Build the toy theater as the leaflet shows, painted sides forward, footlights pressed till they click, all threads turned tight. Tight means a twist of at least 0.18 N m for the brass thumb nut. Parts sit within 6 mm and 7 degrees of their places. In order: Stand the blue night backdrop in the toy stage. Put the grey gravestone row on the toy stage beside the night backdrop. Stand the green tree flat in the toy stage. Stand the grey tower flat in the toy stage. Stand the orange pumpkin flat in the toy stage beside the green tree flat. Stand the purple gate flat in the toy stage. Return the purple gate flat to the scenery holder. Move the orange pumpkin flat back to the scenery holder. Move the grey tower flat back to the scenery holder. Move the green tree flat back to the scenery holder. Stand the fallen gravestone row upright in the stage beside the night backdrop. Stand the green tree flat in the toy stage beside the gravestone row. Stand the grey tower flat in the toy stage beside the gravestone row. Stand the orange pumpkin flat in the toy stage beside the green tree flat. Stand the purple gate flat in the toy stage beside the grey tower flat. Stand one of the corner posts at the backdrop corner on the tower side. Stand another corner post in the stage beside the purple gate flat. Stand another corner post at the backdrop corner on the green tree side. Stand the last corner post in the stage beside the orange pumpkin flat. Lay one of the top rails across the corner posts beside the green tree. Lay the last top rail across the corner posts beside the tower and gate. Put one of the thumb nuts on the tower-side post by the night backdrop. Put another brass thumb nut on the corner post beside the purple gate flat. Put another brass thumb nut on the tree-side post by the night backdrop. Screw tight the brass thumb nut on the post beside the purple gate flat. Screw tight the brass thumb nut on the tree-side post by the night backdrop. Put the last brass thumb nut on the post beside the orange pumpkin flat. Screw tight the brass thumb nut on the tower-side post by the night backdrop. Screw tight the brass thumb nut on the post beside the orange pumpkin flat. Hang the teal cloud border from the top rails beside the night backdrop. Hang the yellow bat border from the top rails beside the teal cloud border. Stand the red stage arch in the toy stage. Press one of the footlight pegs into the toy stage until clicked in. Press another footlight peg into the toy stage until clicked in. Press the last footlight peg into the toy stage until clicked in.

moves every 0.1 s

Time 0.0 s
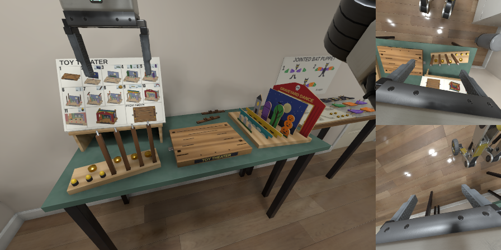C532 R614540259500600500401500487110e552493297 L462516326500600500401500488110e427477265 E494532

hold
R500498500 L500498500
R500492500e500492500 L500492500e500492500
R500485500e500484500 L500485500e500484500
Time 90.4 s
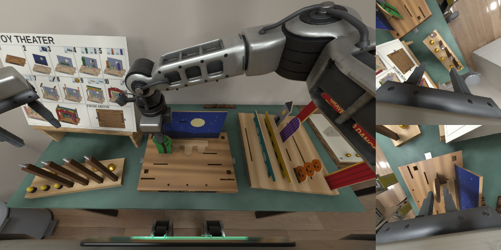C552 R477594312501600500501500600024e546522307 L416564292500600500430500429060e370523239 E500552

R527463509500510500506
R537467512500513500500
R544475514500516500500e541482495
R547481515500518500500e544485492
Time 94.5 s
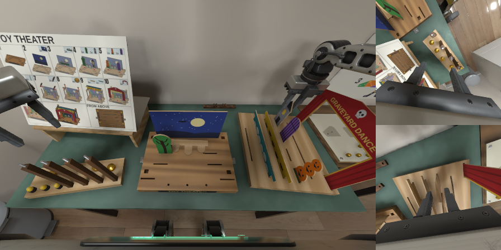C552 R602601353500600500600500492030e609527284 L416563292500600500430500429060e369523239 E500552

R500500500500500500470
hold
hold
hold
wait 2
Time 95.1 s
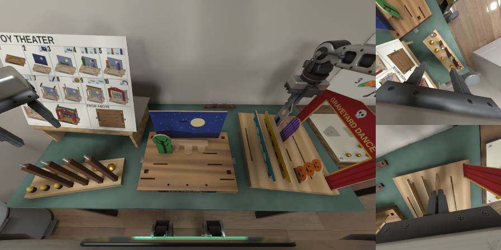C552 R602601353500600500600500492003e609527284 L416563292500600500430500429060e369523239 E500552

R500492500
R500482500
R498472499500499500500e503486495
R494468497500496500500e503482495
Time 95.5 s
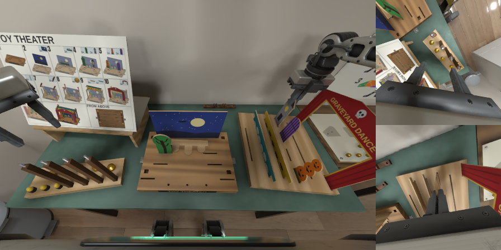C552 R602594353500600500600500492003e610524283 L416563292500600500430500429060e369523239 E500552

R482469491500489500500e505483493
R469473485500482500500
R460480480500477500500
R454486477499474500500
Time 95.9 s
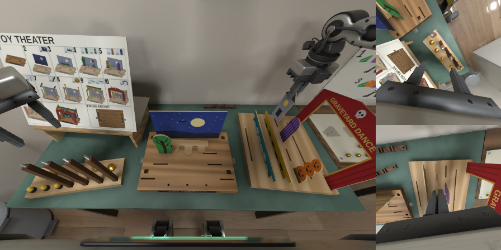C552 R590583347501600501599499516003e613518279 L416564292500600500430500429060e369523240 E500552

R453491476499473500500
R452494476499473501500
R452497476499473501500
R452499477500472500500
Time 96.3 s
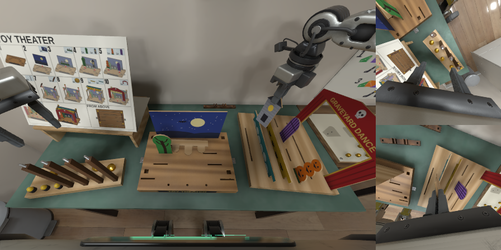C552 R570580337501600500584499554003e612516279 L416564292500600500430500429060e369523239 E500552

R452501477500472500500e490496511
R451503476499473501500e486493514
R452505476499473501500e484496516
R453506476500473500500e482499518
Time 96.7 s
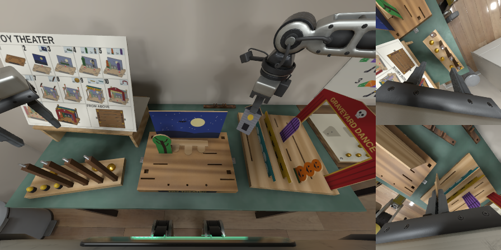C552 R549581326501600500555500584003e607514285 L416563292500600500430500429060e369523239 E500552

R453508476500473500500e477500521
R453510477499473501500e474501522
R455514478499474501500
R460517480500477500500
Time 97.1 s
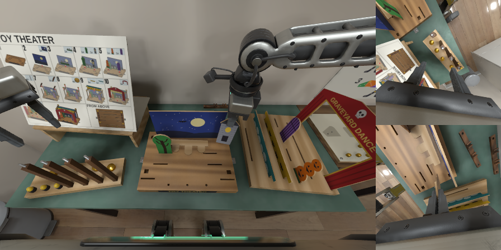C552 R529585316501600500518500598003e596515294 L416563292500600500430500429060e369523239 E500552

R471516486500484500500
R483514492500490501500
R493511497
R498507499500499500500
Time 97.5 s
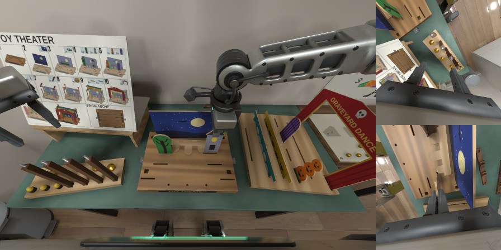C552 R520591312500600500500500600003e589518299 L416563292500600500430500429060e369523239 E500552

hold
R500501500500500500500
hold
hold
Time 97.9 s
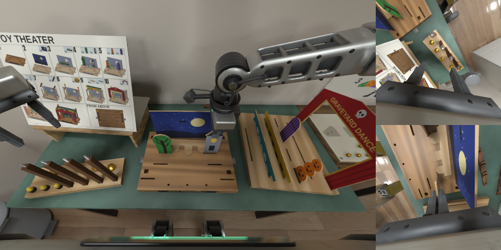C552 R520592312500600500500500600003e588518299 L416563292500600500430500429060e369523239 E500552

hold
R500501500
R500503500
R500505500
R500506500
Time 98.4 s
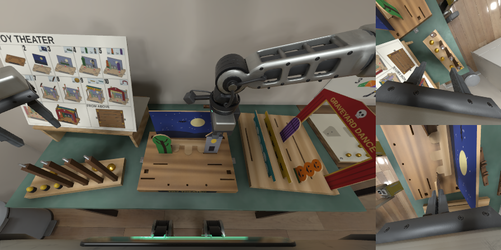C552 R520593312500600500500500600003e588519299 L416563292500600500430500429060e369523239 E500552

R500506500
R500506500
R500505500
R500505500
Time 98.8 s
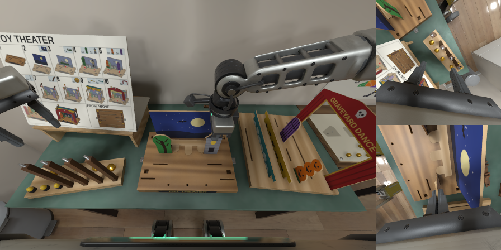C552 R520596312500600500500500600003e588520299 L416563292500600500430500429060e369523239 E500552

R500506500
R500506500
R500506500
R500504500
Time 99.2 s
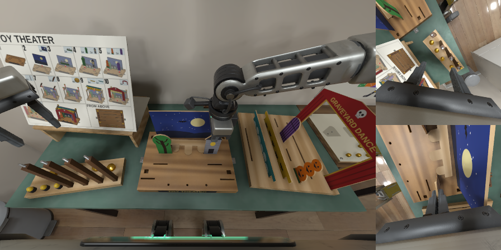C552 R520599312500600500500500600003e588522300 L416563292500600500430500429060e369523239 E500552

hold
hold
R500500500500500500521
hold
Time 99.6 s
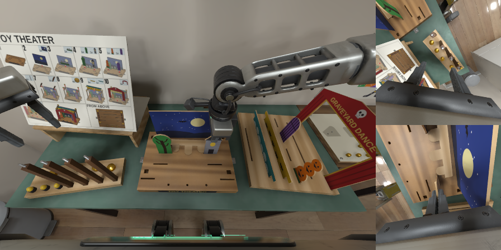C552 R520599312500600500500500600017e588522300 L416563292500600500430500429060e369523239 E500552

hold
hold
hold
R500493500
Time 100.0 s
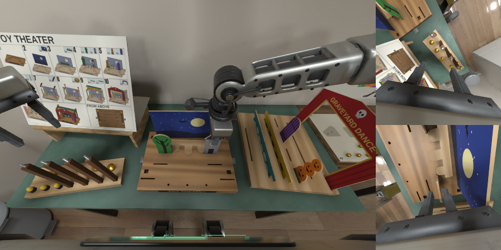C552 R520599311500600500500500600024e588522300 L416563292500600500430500429060e369523239 E500552

R501483500
R508472498500505500500
R519465495500512500506e521479485
R533466491500520500500e531480476
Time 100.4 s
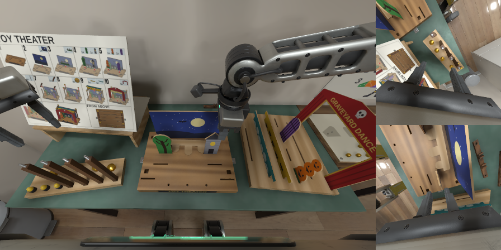C552 R526586310500600500512500599030e593516296 L416564292500600500430500429060e369523239 E500552

R544474488500527500500e540487467
R551484486500531500500
R553491485499533500500
R554496485499533499500
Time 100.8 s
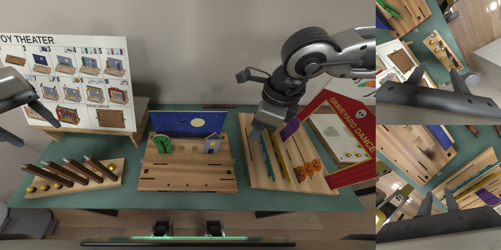C552 R548580304500600500556500583030e612514279 L416564292500600500430500429060e369523239 E500552

R554500485500533499500
R554503485500533499500
R554506484500533500500
R553509485500533500500
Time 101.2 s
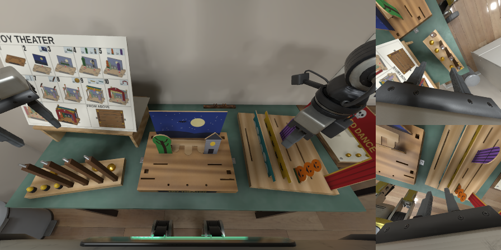C552 R571581298499600501589500546030e626521255 L416564292500600500430500429060e369523239 E500552

R553512485499533499500
R551516486499532499500
R548520487500529499500
R539521490500523499500e498516465
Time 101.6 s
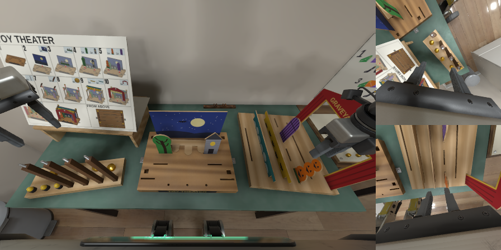C552 R592589292500600500600500503030e629530232 L416564292500600500430500429060e369523239 E500552

R525519493500515499500e498510481
R512514498500508499500
R505509499
R501505500
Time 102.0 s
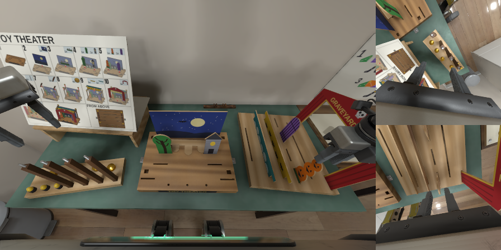C552 R597594291501600500600499492030e629532226 L416563292500600500430500429060e369523239 E500552

R500502500500500500500
hold
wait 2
R500508500
R500516500
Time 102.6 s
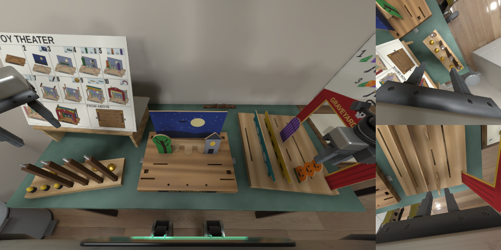C552 R597596291500600500600500492030e629532227 L416563292500600500430500429060e369523239 E500552

R500520500
R500520500
R501518500
R501514499
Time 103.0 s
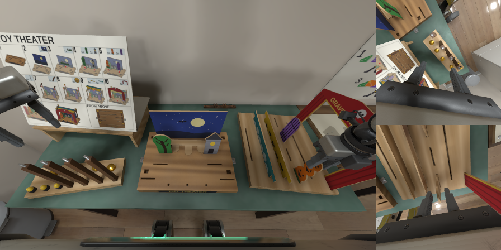C552 R597604291500600500600499492030e629531229 L416563292500600500430500429060e369523239 E500552

R500507499
R500502500
hold
R500500500500499500470
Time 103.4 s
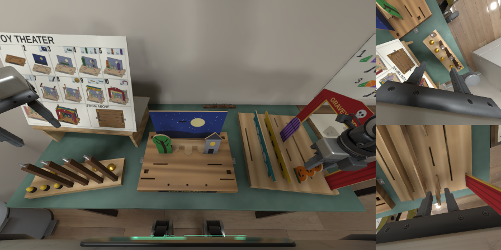C552 R598606291500600500600500492030e629531229 L416563292500600500430500429060e369523239 E500552

hold
hold
hold
hold
hold
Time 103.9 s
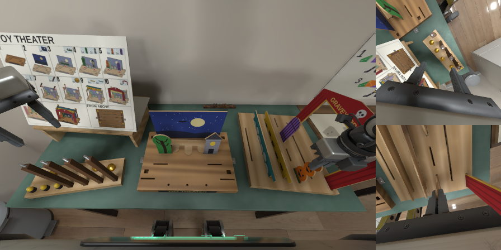C552 R597606291500600500600500493003e629531229 L416563292500600500430500429060e369523239 E500552

R500492500
R500482500
R499474501
R496470501500499500500
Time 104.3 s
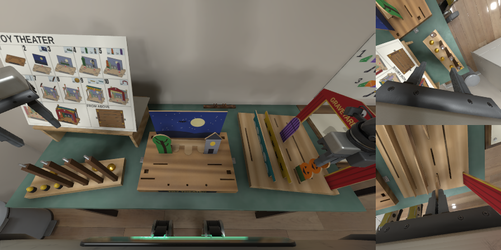C552 R597598291500600500600500493003e629531227 L416563292500600500430500429060e369523239 E500552

R483470501500494500500
R469474502500488500500
R458480504500484500500
R452486505499482500500
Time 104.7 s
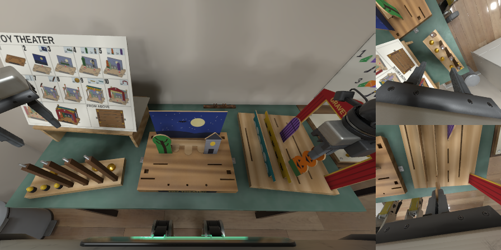C552 R583587292501600500599499511003e629529234 L416563292500600500430500429060e369523239 E500552

R448490504499481501500
R447493504500480501500e490482553
R447495504500480501500e483478557
R447496505500480500500
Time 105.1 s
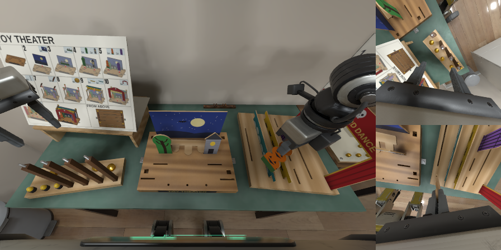C552 R560584294501600500592499540003e625521258 L416563292500600500430500429060e369522240 E500552

R447498504500480500500
R447499504500480501500
R447500505500480501500
R447501505500480501500
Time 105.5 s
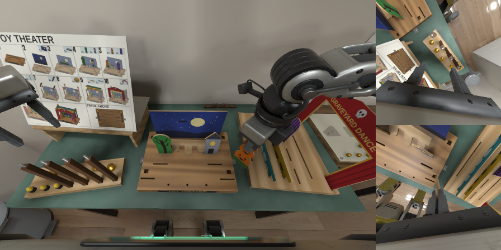C552 R537584295501600500575499566003e609515282 L416563292500600500430500429060e369523240 E500552

R447502505500479501500e452494542
R447503505500480501500e449495537
R447503504500480501500
R447504504500480500500
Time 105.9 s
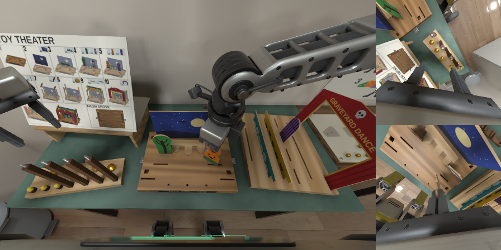C552 R514586297501600500552500585003e587514299 L416564292500600500430500429060e369523239 E500552

R447506505500480500500
R447507505500480501500
R448508505500480501500
R449510505501480501500
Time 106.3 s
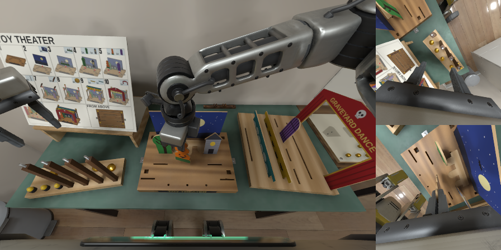C552 R491589299501600499525501597003e564517306 L416564292500600500430500429060e369523239 E500552

R451513505501481501500
R455515505500483500500
R467515503500487500500
R480513502501492501500
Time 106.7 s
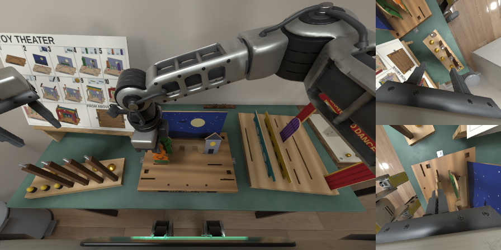C552 R474595299501600500502500600003e545523307 L416564292500600500430500429060e370523239 E500552

R492510502501496501500
R498507502
hold
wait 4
R500501500
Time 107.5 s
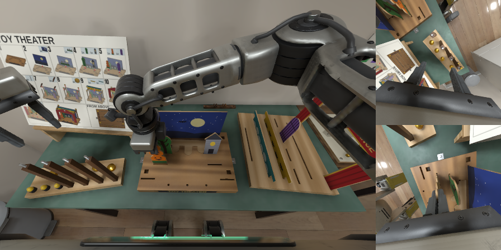C552 R473597300500600500500500600003e543525307 L416564292500600500430500429060e369523239 E500552

R500503500
R499506500
R499506500
R500506499
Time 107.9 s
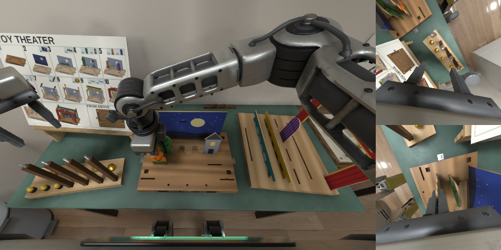C552 R472599300500600500500500600003e542526307 L416564292500600500430500429060e369523239 E500552

R501506499
R500506500
R500506500
R500506500
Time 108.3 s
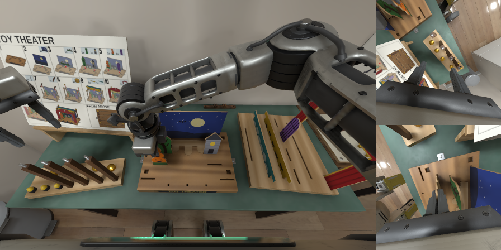C552 R473602300500600500500500600003e542527307 L416564292500600500430500429060e369523239 E500552

R500506500
R500505500
R500503500
hold
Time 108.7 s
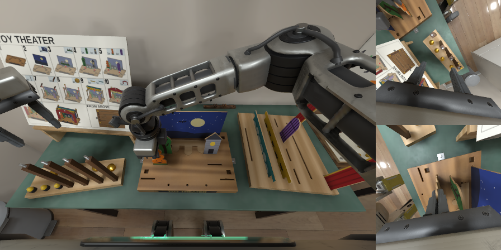C552 R473604300500600500500500600003e542528307 L416564292500600500430500429060e369523239 E500552

R500501500
hold
R500500500500500500521
hold
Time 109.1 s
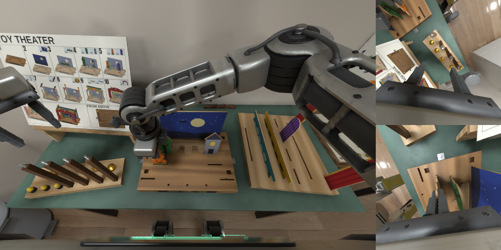C552 R473604300500600500500500600008e542529307 L416564292500600500430500429060e369523239 E500552

hold
hold
hold
R500492500e500492500 Le500501500
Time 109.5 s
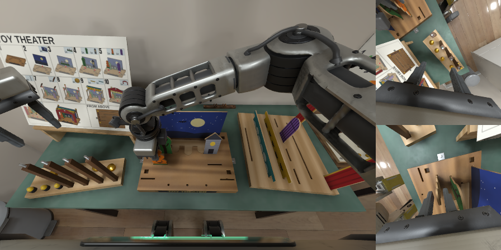C552 R472604300500600500500500600024e542528307 L416564292500600500430500429060e369523239 E500552

R501482500
R507470502500503500500
R515461504500506500506
R528462507500510500500
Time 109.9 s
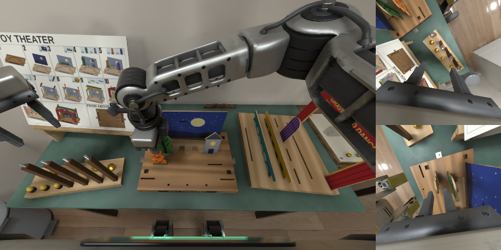C552 R476592301500600500504500600024e546520307 L416563292500600500430500429060e369523239 E500552

R538468509499514500500
R546476511499517500500
R549482511500518499500
R550487512500518499500
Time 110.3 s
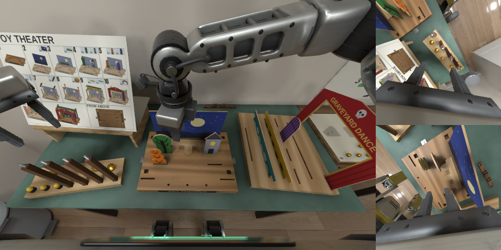C552 R494580305500600500528500596030e566513306 L416563292500600500430500429060e369523239 E500552

R551491512500519500500
R552494512500519500500
R552496512499519499500e546496480
R552498513499519499500
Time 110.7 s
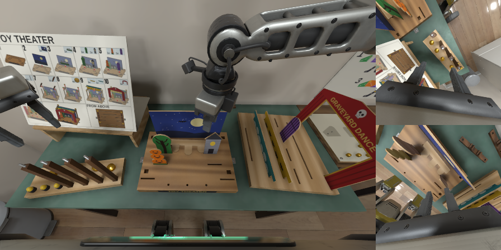C552 R517577311500600500554500584030e587512298 L416563292500600500430500429060e369523239 E500552

R552500513500520499500
R553501513500519499500
R553502513500519500500
R552503513500519500500
